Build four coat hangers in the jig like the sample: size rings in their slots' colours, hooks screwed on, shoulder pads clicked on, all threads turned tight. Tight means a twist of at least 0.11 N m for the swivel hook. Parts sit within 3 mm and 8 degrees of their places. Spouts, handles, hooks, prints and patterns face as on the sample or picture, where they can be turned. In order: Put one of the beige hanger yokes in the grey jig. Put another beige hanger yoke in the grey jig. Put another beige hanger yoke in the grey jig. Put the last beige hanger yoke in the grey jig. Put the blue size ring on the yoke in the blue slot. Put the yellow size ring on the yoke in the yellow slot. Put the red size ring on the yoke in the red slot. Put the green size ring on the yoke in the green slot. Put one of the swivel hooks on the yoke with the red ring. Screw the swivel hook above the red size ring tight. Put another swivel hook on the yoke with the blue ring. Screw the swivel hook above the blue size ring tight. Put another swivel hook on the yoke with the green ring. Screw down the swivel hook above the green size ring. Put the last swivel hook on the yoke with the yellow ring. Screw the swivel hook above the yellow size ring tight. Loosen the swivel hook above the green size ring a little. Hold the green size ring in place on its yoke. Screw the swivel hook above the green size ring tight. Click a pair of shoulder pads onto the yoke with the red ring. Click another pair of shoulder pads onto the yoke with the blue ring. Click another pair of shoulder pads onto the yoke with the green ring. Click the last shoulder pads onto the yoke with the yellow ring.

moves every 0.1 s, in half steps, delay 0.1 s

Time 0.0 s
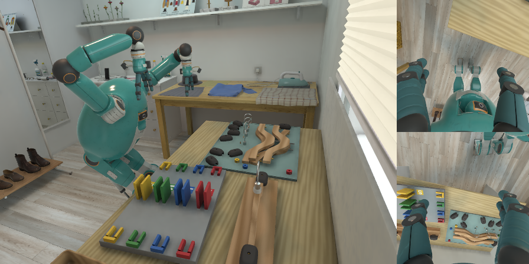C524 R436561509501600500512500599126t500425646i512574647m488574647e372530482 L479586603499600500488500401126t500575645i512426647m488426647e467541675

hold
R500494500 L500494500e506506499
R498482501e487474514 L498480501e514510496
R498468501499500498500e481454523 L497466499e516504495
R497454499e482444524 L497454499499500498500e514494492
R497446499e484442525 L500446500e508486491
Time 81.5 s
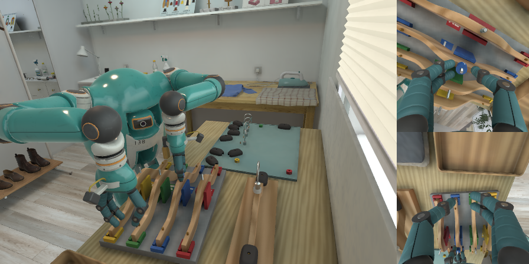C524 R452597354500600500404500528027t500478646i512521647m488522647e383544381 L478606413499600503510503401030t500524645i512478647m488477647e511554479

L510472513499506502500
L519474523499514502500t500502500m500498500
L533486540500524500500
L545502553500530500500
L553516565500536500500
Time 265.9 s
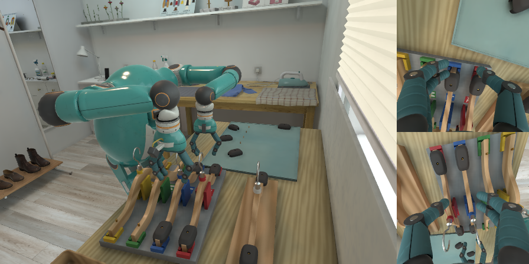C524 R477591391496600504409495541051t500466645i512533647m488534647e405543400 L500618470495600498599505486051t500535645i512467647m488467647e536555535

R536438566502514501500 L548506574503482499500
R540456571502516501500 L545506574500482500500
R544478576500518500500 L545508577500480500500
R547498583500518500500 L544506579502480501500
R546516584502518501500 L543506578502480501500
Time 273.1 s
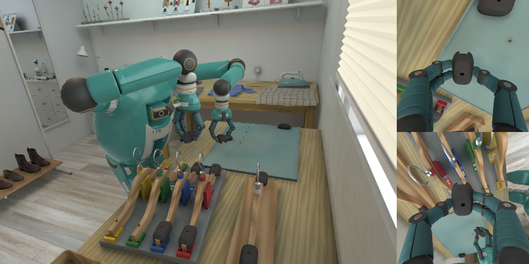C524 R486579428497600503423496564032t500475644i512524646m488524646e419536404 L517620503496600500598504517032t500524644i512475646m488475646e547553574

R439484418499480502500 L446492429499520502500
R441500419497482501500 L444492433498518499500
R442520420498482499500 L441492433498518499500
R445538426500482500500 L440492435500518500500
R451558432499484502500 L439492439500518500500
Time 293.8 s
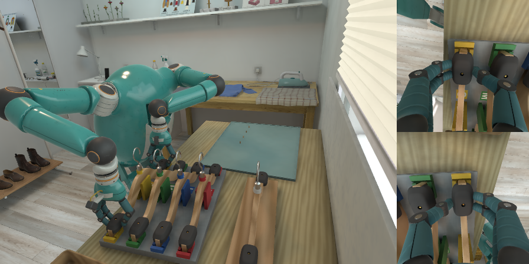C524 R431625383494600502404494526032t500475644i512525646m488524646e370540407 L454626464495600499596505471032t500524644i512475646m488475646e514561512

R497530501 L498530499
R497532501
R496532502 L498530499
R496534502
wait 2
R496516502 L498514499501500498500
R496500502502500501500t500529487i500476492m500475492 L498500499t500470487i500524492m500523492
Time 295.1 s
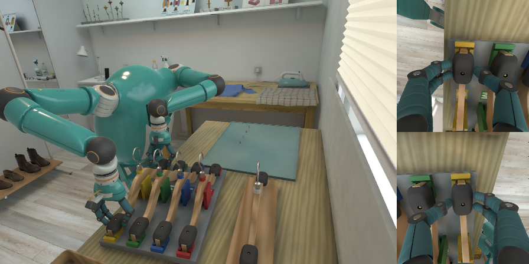C524 R431625383493600503404493526038t500472645i512527646m488527646e369540408 L454625464495600499596504471038t500528645i512473646m488473646e514560512

R497474501t500499499i500503500m500504500 L499472502t500503500i500497500m500497500
R497458501498500499500t500488500i500511500m500512500 L494456501t500512500i500488500m500488500
R494442501t500480501i500518500m500518500 L492440502501500498500t500520501i500481501m500481501
R489428502499500497500m500516500 L489428502i500484500
R486420503499500494500t500489501i500510500m500510500 L488420504502500497500
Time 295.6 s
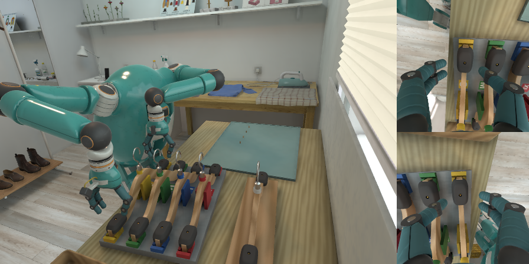C524 R429613384494600503404494526066t500458645i512541646m488541646e366537410 L453613465496600499596503471067t500542645i512458647m488458647e514554512

R486416503498500496500 L485416505t500504500
R483418504498500496500 L482416505500500496500
R486426503498500496500 L485426505i500499500
R488438504499500497500 L488438504501500498500
R492458502499500497500 L492456502501500498500
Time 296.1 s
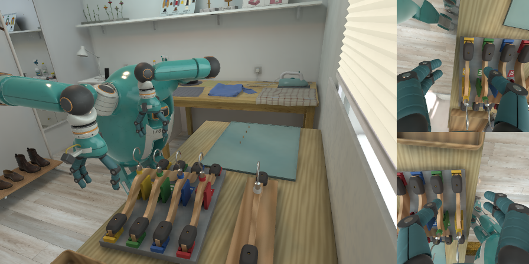C524 R425591385499600500404499527079t500451646i512547646m488548646e359530416 L449591466499600499596501471079t500548646i512452646m488453647e509540511

R496474500 L496472500
R497488501 L497488501
hold
hold
hold
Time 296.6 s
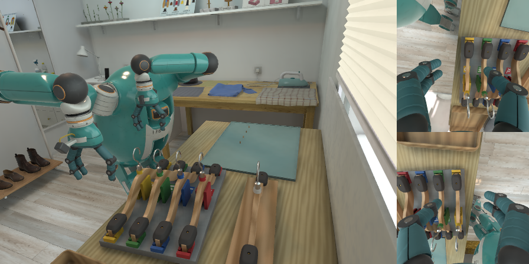C524 R424585385500600500404500527080t500451646i512547646m488548646e357529418 L448585466500600500596500471079t500549646i512452646m488453647e507536510

hold
hold
hold
hold
hold
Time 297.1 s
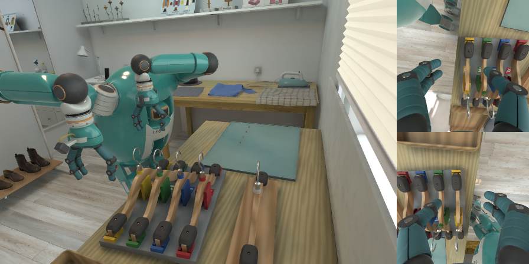C524 R424586385500600500404500527080t500451646i512547646m488548646e357529418 L448585466500600500596500471079t500549646i512452646m488453647e507536510

done
